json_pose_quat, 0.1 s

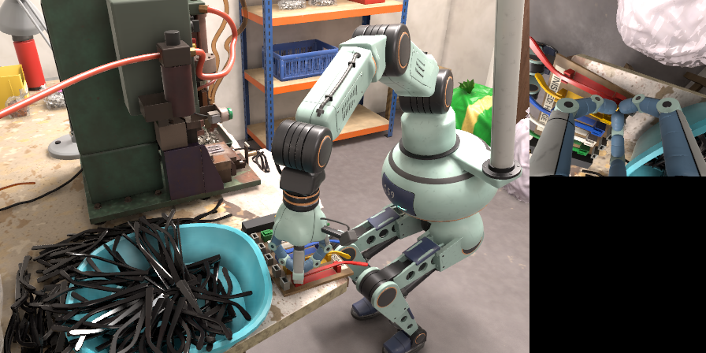R 548 359 32, 1 0 -100, 100 1 1, 5, tips 0 -11 132, 10 5 132, -9 5 133. Base. Camera 848 926 593, -34 -80 -49, -92 40 -3
{"arm": {"position": [0.548, 0.359, 0.032], "rotation": [0.005, 0.704, 0.710, 0.001], "gripper": 0.005, "thumb": [0.000, -0.011, 0.132], "index": [0.010, 0.005, 0.132], "middle": [-0.009, 0.005, 0.133]}, "base": [0.000, 0.000, 0.000]}

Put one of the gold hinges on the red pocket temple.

{"arm": {"position": [0.548, 0.359, 0.027], "gripper": 0.000, "thumb": [0.000, -0.006, 0.129], "index": [0.003, 0.001, 0.127], "middle": [-0.001, 0.001, 0.127]}}
